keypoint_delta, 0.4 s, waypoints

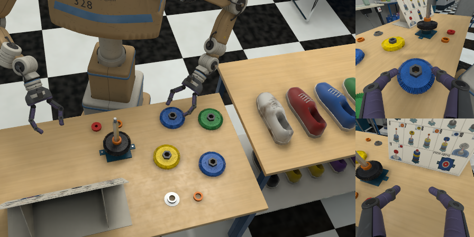R -366 1233 826, 39 66 -64, -86 0 -51, 62, tips 0 -40 146, 0 39 147. L 112 1325 1011, -53 51 -68, -79 1 62, 73, tips 0 46 146, 0 -44 147. Base. Camera 1381, 7 81 58, 100 -9 0

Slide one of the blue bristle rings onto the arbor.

R500500500504500502496500498t500499500i500501500 L493512494509501493494501506t500495500i500505500
